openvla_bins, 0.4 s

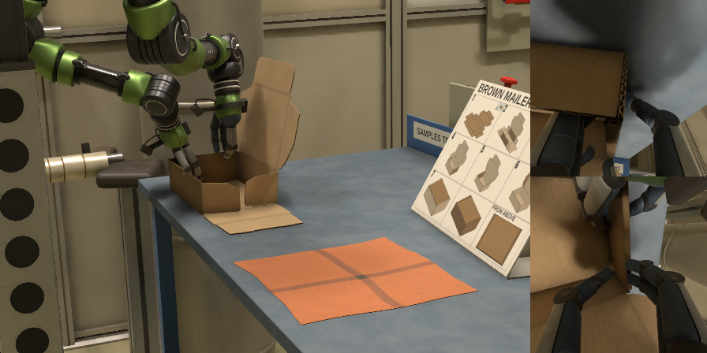R -97 -63 2087, -10 82 56, -36 -55 75, 17, tips 0 -17 145, 12 17 146, -12 17 146. L -172 5 2096, 38 88 29, -36 -15 92, 5, tips 0 11 144, 12 -11 144, -12 -11 145. Base. Camera 536, -4 -97 -25

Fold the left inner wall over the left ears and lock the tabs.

128 128 128 128 128 128 3 128 128 128 128 128 128 128 128 128 128 128 128 128 128 128 0 128 128 128 128 128 128 128 128 128 128 128 128
